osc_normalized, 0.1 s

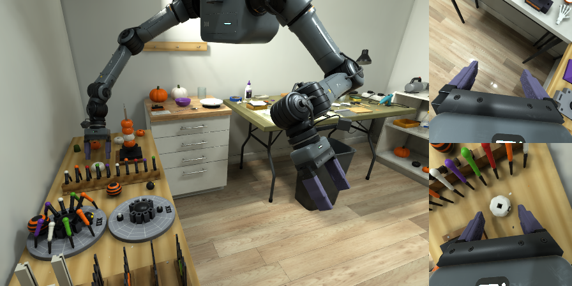R 558 -226 796, 23 39 -89, 86 -51 -1, 73. L 237 630 979, -9 64 -77, 99 14 0, 94. Base. Camera 715 817 1297, -55 -72 -42, -80 60 2

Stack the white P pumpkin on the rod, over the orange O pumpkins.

[0.015, 0.024, -0.061, 0.000, 0.000, 0.000, -0.56, 0.000, 0.000, 0.000, 0.000, 0.000, 0.000, -1.00, 0.000, 0.000, 0.000]
